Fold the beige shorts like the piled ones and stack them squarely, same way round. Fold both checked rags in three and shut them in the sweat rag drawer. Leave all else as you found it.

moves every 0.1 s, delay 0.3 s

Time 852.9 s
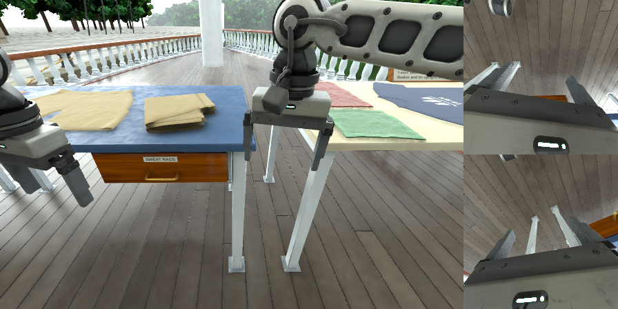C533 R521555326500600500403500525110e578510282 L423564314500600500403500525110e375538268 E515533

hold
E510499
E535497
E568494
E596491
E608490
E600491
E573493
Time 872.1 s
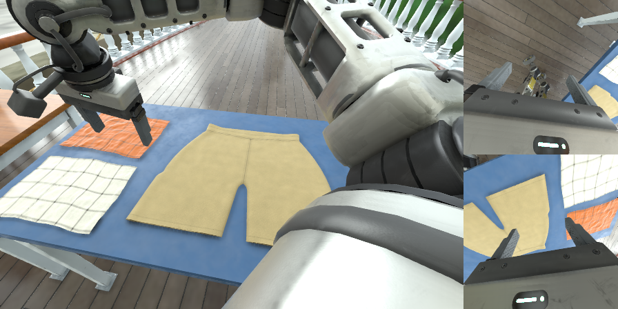C545 R445565328491598520405486527093e519508339 L386560207500600500495500600110e402534143 E455545

R509509517502518503500
R509509518502517503495
R509508518502517503500
R508508518502518503500
R508509518502518503500
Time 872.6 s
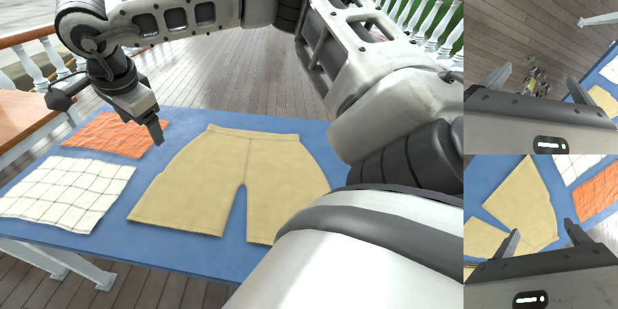C545 R451569338493596527420479557089e524510341 L386560207500600500495500600110e402534143 E455545

R507509518502517503496
R507509518502517503500
R507509518503517503500e502502501
R507509518503516505500e505501501
R506509519503515508496
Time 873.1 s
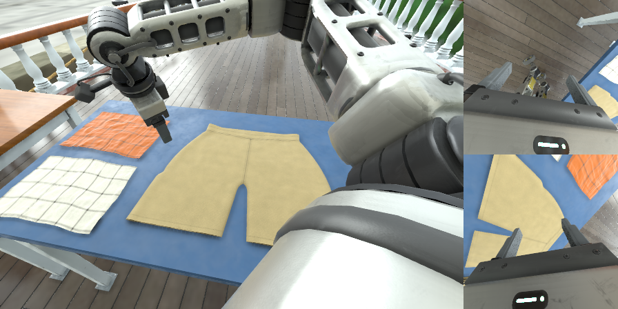C545 R455574348497595532445472579080e527513343 L386560207500600500495500600110e402534143 E455545

R507509519502514510500
R507510518502514510500
R506510518503514510500
R505509518503514510496
R506510518503514510500
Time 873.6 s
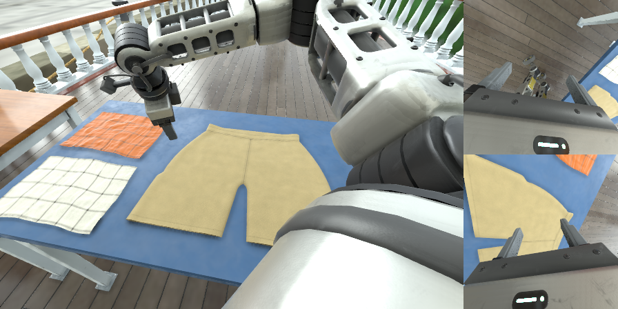C545 R459580358496593537475464590076e532516344 L386560207500600500495500600110e402535143 E455545

R507510519503514509500
R507510519503514509500
R506510519503514510496
R506510519502514510500
R506510518502514510500
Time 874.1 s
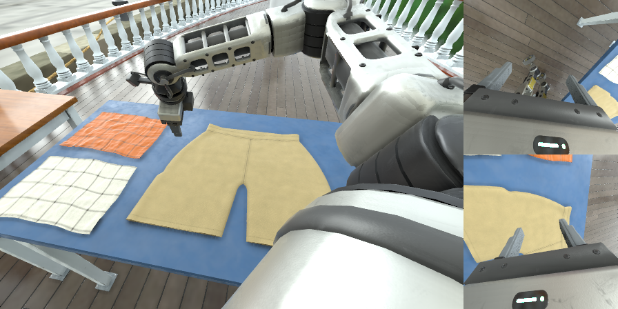C545 R462585368490589544507457590072e538520345 L386560207500600500495500600110e402535143 E455545

R506509519503514510500
R505510519503514510496
R505510519503514510500
R506511519503514509500
R506511519503514509500
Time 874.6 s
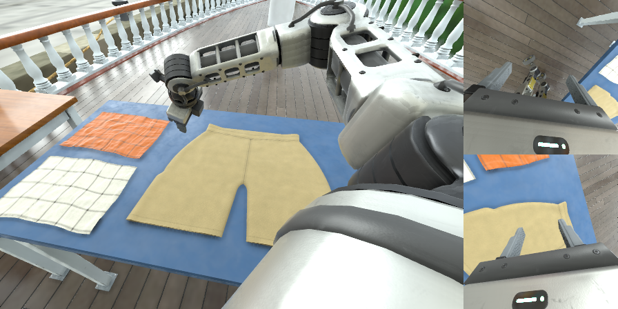C545 R466591379487585551539457581068e543525345 L386560207500600500495500600110e402535143 E455545

R506510519503514510496e501505500
R505510519503514510500
R505510519503514510500
R505511519502514510500
R505511519502514510496
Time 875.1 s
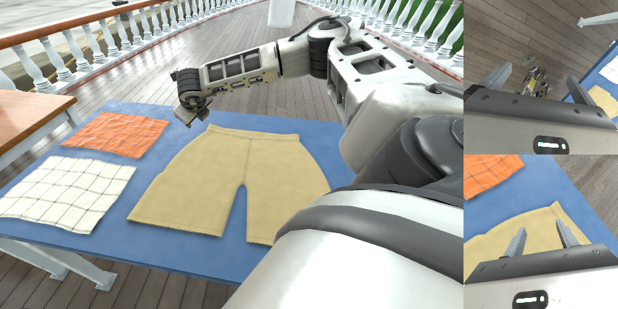C545 R469597390486579559567463564060e544530345 L386560207500600500495500600110e402535143 E455545

R505511519503514509500
R504511519503514509500
R504511520503514510500
R505511520503514510496
R505511519503514510500
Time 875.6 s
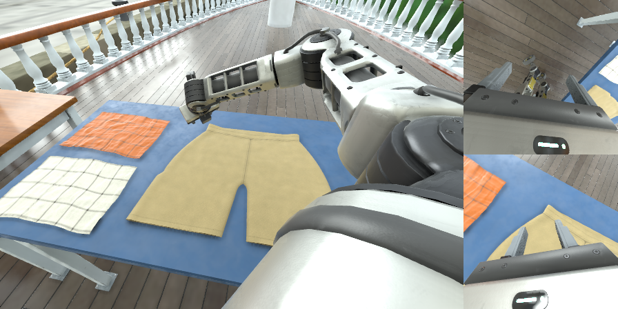C545 R472603400489574566588475542056e542535345 L386560207500600500495500600110e402535143 E455545

R504511519503514509500
R504511520502514509500
R504510519502513509500
R503506511502508506500
R500502503501502502497
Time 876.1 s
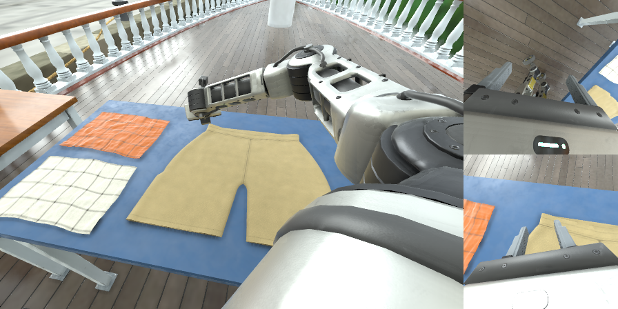C545 R474609411495569572599491515052e537541345 L386560207500600500495500600110e402535143 E455545

R500500500500500500497
hold
hold
hold
hold
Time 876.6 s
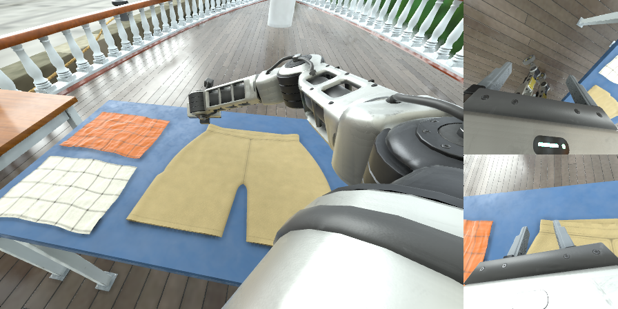C545 R475612417498567574600500502049e534544344 L386560207500600500495500600110e402535143 E455545

L499502501501498499500
L499505504502496498500
L498508507503493497500
L497511509504490496500e498514504
L497514513506488495500e498522505
L496517517507486494500e498522506
L497520521507484492500e497524510
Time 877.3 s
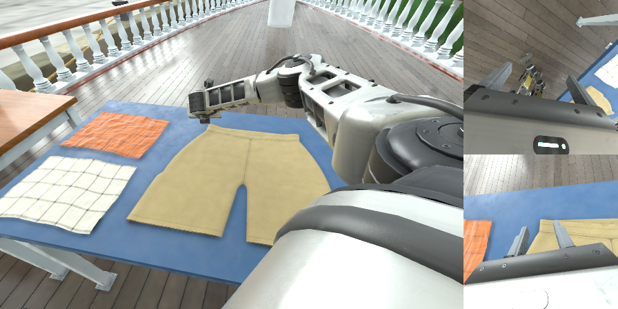C545 R475612416498567574600500502049e534544344 L386563209504600503486497599110e402535143 E455545

L498522527507482491500e496525513
L499524532506481490500e495525517
L501525537506481489500
L504526543505481488500
L508525549504481487500e493526530
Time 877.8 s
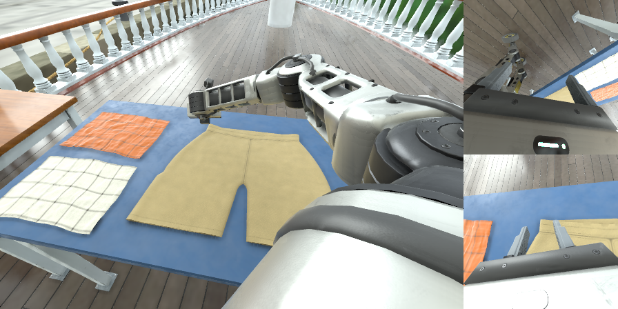C545 R475612416498567574600500502049e534544344 L384574221515597519456489589110e400548148 E455545

L512524554503482487500e492521533
L516522557501484488500e492518537
L521520560499485489500e492515542
L525518561498486490500e493511545
L529516561497487492500e494507547
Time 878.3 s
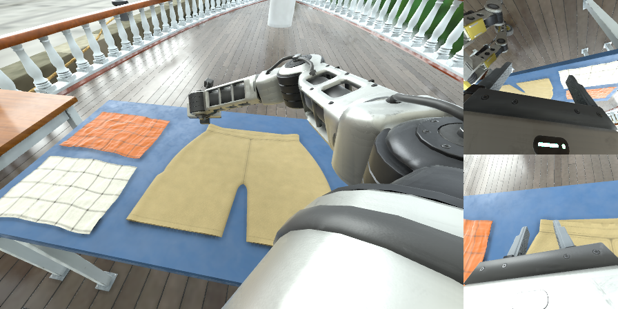C545 R475612416498567574600500502049e534544344 L388587247528590533426498568110e396562164 E455545

L532513559496488494500e495502548
L533511556496489496500e496496548
L534510552495490498500e498492547
L533509547495491501500e500489546
L531508542496492503500e502487543
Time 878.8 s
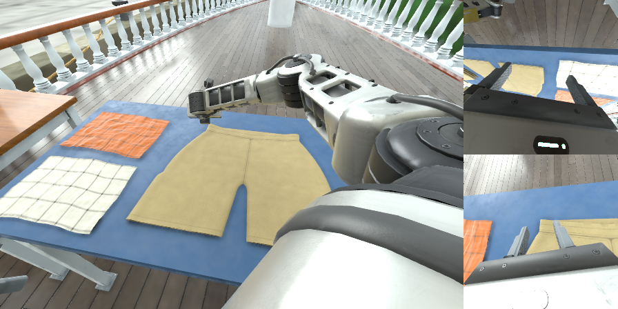C545 R475612416498567574600500502049e534544344 L404596281534587535413515547110e392567189 E455545

L528507537497492504500e503484539
L524506532498492505500e505483535
L520506527498493506500e506482532
L517505523499494506500e506483528
L513504519500495506500e506484524
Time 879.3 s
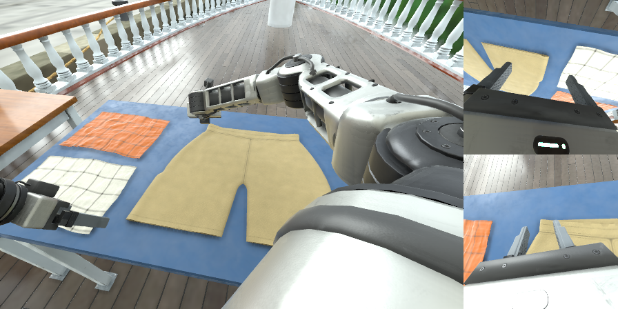C545 R475612416498567574600500502049e534544344 L421601305525591532406515531110e393561215 E455545

L509504516500496506500e506485520
L506503513500496505500e506488516
L504502509501497504500e505491513
L503501506501498503500e503493508
L501500503
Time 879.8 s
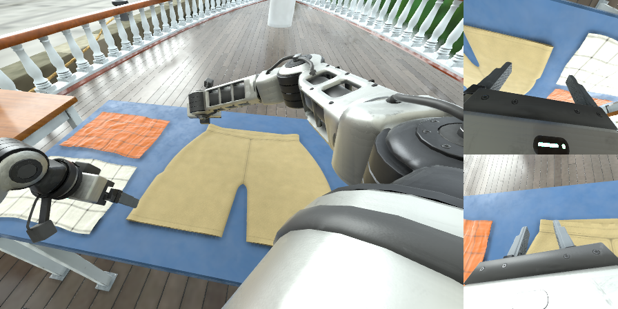C545 R475612416498567574600500502049e534544344 L428604316511594533402504521110e396552230 E455545

hold
hold
R501504503501500500500 L500508501500500500490
R502509505 L500516502500500500480
R502511506 L501519503
